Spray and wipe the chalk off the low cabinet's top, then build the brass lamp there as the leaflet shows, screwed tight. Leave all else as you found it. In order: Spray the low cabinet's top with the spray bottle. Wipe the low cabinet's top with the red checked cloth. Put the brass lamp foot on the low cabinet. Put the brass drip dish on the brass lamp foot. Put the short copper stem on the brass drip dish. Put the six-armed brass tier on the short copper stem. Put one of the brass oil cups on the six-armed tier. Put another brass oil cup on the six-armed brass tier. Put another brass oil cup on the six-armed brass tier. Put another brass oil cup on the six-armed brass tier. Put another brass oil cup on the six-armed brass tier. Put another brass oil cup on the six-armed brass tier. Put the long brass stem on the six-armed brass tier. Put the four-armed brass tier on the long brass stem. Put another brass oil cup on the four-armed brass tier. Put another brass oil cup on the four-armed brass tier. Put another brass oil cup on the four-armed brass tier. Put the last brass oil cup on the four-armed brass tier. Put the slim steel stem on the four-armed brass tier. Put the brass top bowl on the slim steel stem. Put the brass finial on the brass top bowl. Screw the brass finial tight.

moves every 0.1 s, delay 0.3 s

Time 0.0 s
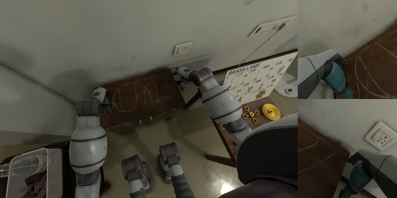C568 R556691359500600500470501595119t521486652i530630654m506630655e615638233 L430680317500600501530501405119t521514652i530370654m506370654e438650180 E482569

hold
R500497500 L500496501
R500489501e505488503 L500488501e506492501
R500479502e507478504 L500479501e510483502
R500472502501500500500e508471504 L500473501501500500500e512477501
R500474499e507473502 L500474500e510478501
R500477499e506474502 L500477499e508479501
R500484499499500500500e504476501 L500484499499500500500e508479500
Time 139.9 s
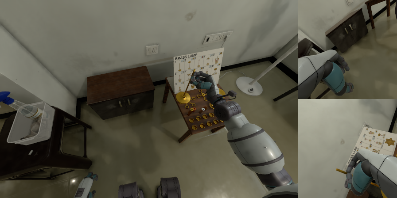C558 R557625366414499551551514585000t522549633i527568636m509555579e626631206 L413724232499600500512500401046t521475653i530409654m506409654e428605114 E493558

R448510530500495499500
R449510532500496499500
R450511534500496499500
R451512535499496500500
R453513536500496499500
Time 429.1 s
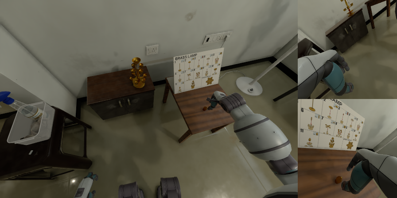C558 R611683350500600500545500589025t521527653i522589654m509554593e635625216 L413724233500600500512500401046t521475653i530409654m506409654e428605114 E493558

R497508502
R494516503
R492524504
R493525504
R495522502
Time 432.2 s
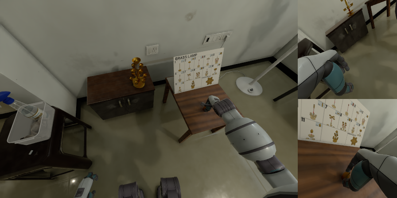C558 R608697351500600500545500589010t522536653i524580654m509554588e629631216 L413724233500600500512500401046t521475653i530409654m506409654e428605114 E493558

R500490500m500500496e506495501
R498478501500499500500
R487466504500496500500
R473461506500492500500m500502498
R460461510500488500500
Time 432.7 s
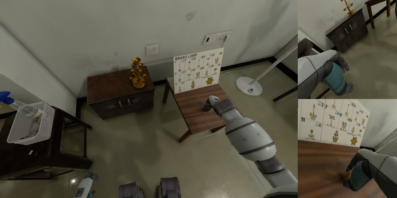C558 R608696351500600500545500589010t522536653i524580654m509554582e629630216 L413724233500600500512500401046t521475653i530409654m506409654e428605114 E493558

R453465512500485500500
R450467513500484500500e505495530
R449468513499484501500
R450467514499484501500
R450468516500484501500
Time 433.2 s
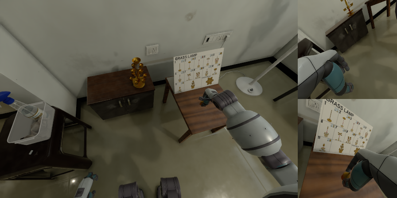C558 R595678355501600500531499595011t521536653i524580654m509556579e633627223 L413724233500600500512500401046t521475653i530409654m506409654e428605114 E493558

R450469518500484500500
R450470520500485501500
R451471523500486501500
R452473526500486501500
R452474529500487501500
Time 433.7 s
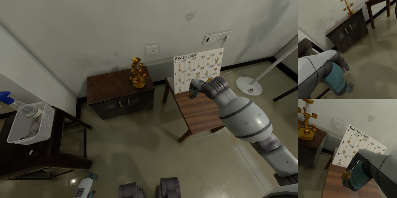C558 R570663362501600500504500600011t521536653i524580654m509556579e631627241 L413724233500600500512500401046t521475653i530409654m506409654e428605114 E493558

R454475531500487501500
R454477533500488501500
R456478536500489500500
R456480538500489500500
R457480540501490501500
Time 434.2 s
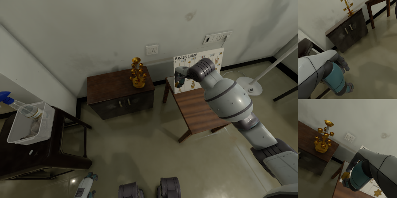C558 R545650375500600500481500598011t521536653i524580654m509556579e620628264 L413724233500600500512500401046t521475653i530409654m506409654e428605114 E493558

R458482540501490501500
R459483541501491501500
R460483542500491500500
R460483543500491500500
R459483543501491500500
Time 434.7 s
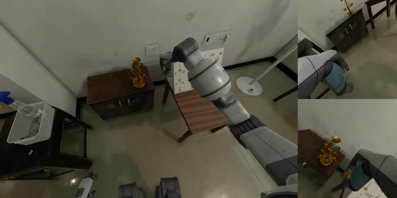C558 R524640394500600500463500593011t521536653i524580654m509556579e603624289 L413724233500600500512500401046t521475653i530409654m506409654e428605114 E493558

R458485541501492501500
R456486537501493501500
R455488532501493501500
R460492521
R470496510501498500500
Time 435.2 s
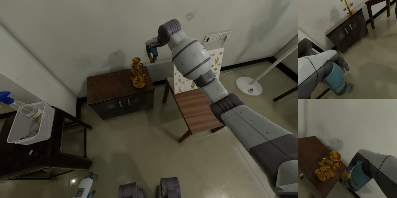C558 R503632415501600499449501586011t521536653i524580654m509556579e583614310 L413724233500600500512500401046t521475653i530409654m506409654e428605114 E493558

R484499503
Rt502509498
R500500500
hold
hold
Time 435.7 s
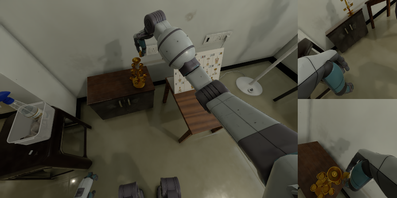C558 R486628425501600499443501582011t521536653i524580654m509556579e568607319 L414724233500600500512500401046t521475653i530409654m506409654e428605114 E493558

hold
R492499495
R485499489501500500500
R479501486
R482503487e496505497
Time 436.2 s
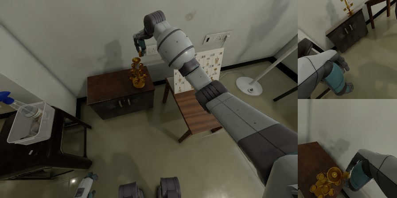C558 R486628425500600500443500582011t522536653i524580654m509556579e568607319 L413724233500600500512500401046t521475653i530409654m506409654e428605114 E493558

R488506492e498503498
R496509497
R500509500
R501507500
R500503500
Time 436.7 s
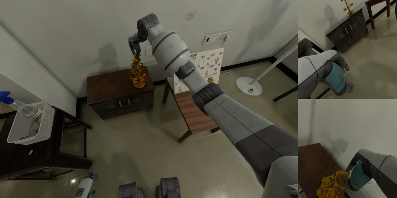C558 R478630420500600501443500582011t522536653i524580654m509556579e565610318 L414724233500600500512500401046t521475653i530409654m506409654e428605114 E493558

hold
hold
hold
hold
hold
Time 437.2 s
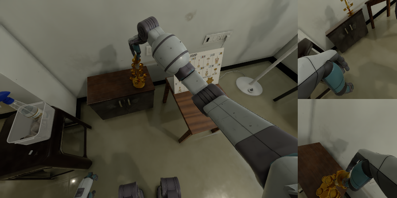C558 R478632420500600501443500582011t522537653i523580654m509556579e565611317 L413724233500600500512500401046t521475653i530409654m506409654e428605114 E493558

R500500500
R500501500
hold
hold
hold
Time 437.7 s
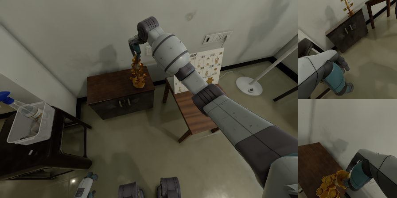C558 R478633420500600501443500582011t522537653i524580654m509556579e565611317 L413724233500600500512500401046t521475653i530409654m506409654e428605114 E493558

Rt501505499i501495499m500500501
Rt500496500i500504500m500500503
Rt498495500i502505500m500500504
Rt492497500i508502500
Rt485503500i514497500m500500503
Rt483508500i516492500
Rt488510500i511491500m500500502
Rt497511500i503490499m500500502
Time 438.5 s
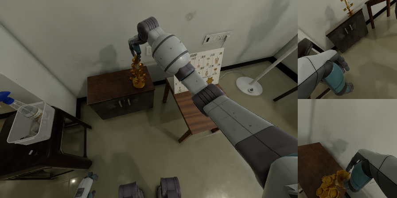C558 R478633420500600501443500582017t520533653i526585655m509556582e565611317 L413724233500600500512500401046t521475653i530409654m506409654e428605114 E493558

Rt506512499i496489498
Rt510512499i493488497
Rt510506500i494492498m500500501
Rt510505500i495493498
Rt511505499i494494497
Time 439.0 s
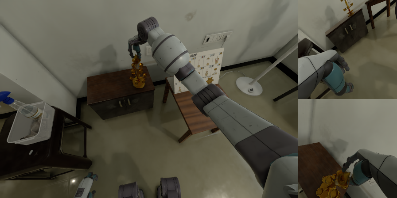C558 R478633420500600501443500582000t505545653i541573654m509556585e565611317 L413724233500600500512500401046t521475653i530409654m506409654e428605114 E493558

Rt512506498i494494497
Rt513506497i493493496
Rt513507497i493492496
Rt513508497i493492497m500500501
Ri494490497
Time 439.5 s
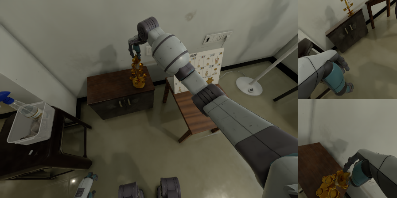C558 R478633420500600501443500582003t509543654i536576655m509556586e565611317 L413724233500600500512500401046t521475653i530409654m506409654e428605114 E493558

Rt510511497i496490497
Rt503499500i496502500
Rt502496500i499504500
Rt500495500i500505500
R500500500t495497500i505502500
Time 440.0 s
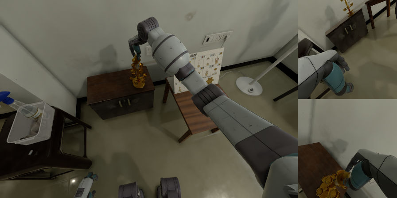C558 R478633420500600501443500582010t520538653i525580655m509556587e565611317 L413724233500600500512500401046t521475653i530409654m506409654e428605114 E493558

Rt488501500i512498500
Rt483507500i516493500
Rt485510500i514491500
Rt493510499i506491499
Rt503511499i498490498
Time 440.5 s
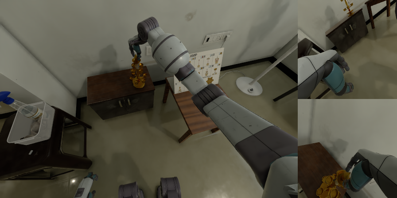C558 R478633420500600501443500582017t516533654i529584655m509556587e565611317 L413724233500600500512500401046t521475653i530409654m506409654e428605114 E493558

Rt510512498i494488497
Rt511507500i494491498
Ri495493498
Rt510505499i494493497
Rt511506499i494493497
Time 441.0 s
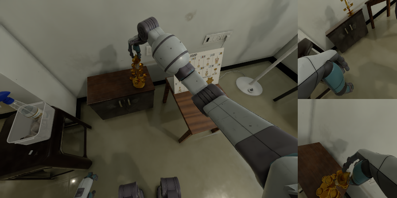C558 R478633420500600501443500582000t505546653i540572654m509556587e565611317 L413724233500600500512500401046t521475653i530409654m506409654e428605114 E493558

Rt512506498i493493497
Rt513507498i492493497
Rt514508497i492492497
Rt513509497i493491497
Rt512511496
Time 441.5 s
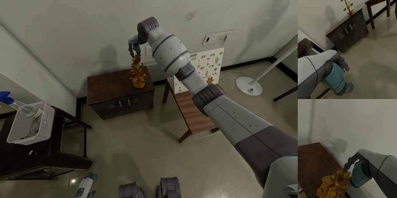C558 R478633420500600501443500582004t509542653i535576655m509556587e565611317 L413724233500600500512500401046t521475653i530409654m506409654e428605114 E493558

Rt505499499i496501499
Rt502497500i498503500
Rt501495500i499505500
Rt498496500i503503500
Rt491499500i510500500
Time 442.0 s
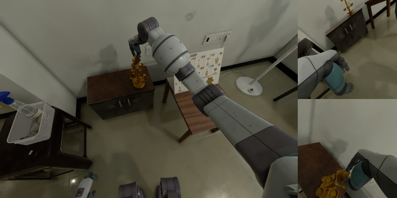C558 R478633420500600501443499582011t521537653i524580655m509556587e565611317 L413724233500600500512500401046t521475653i530409654m506409654e428605114 E493558

Rt484505500i515495500
Rt483509500i516491500
Rt490510499i510491499
Rt499511499i501490498
Rt507512499i494489497
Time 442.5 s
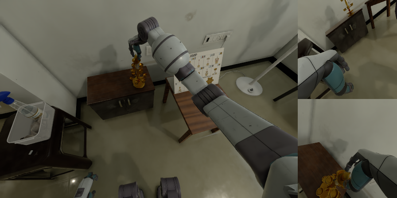C558 R478633420500600501443500582016t513534653i533583655m509556587e565611317 L413724233500600500512500401046t521475653i530409654m506409654e428605114 E493558

Rt510512499i493489497
Rt510506500i495493498
Rt510505500i495494498
Rt510504499i494494497
Rt511505498i493494497
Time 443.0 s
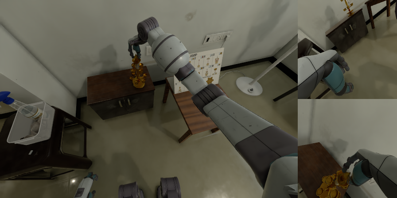C558 R478633420500600501443500582000t506546653i539572654m509556587e565611317 L413724233500600500512500401046t521475653i530409654m506409654e428605114 E493558

Rt512506498i493493497
Rt513507497i493492497
Rt513509497i493491497
Rt512510497i494490497
Rt510511497
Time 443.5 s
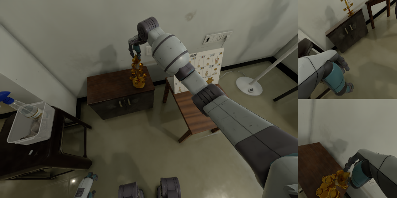C558 R478633420500600501443500582005t511541653i533577655m509556587e565611317 L413724233500600500512500401046t521475653i530409654m506409654e428605114 E493558

Rt503498500i497502500
Rt501495500i499505500
Rt500495500i501505500
Rt494498500i507502500
Rt487503500i513497500
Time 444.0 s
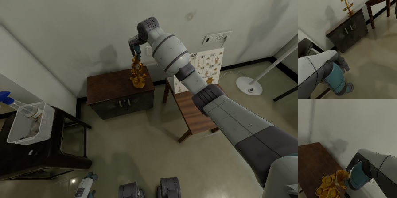C558 R478633420500600501443500582011t521537653i524581655m509556587e565611317 L413724233500600500512500401046t521475653i530409654m506409654e428605114 E493558

Rt483508500i516492500
Rt486510499i512491499
Rt495510499i505491499
Rt504511499i497490498
Rt510512499i494488497
